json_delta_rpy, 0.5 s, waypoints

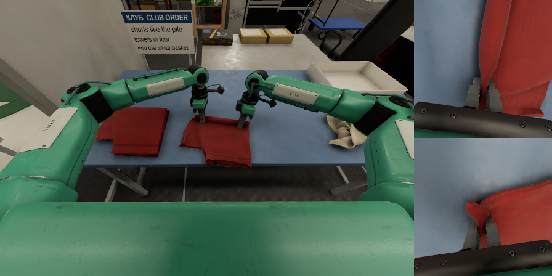R 557 -160 20, -21 14 -97, -96 13 23, 11. L 588 19 20, -23 -8 -97, -96 17 22, 11. Base. Head 0 55. Camera 127 -1 526, 57 0 -82, 0 -100 0

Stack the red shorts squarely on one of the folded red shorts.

{"right": {"position": {"x": -2.5, "y": -0.3, "z": -1.8}, "rotation": {"roll": -0.4, "pitch": -0.1, "yaw": 0.0}, "grip": 0.05}, "left": {"position": {"x": -1.9, "y": 0.3, "z": -2.6}, "rotation": {"roll": 0.1, "pitch": 0.1, "yaw": 0.0}, "grip": 0.05}}
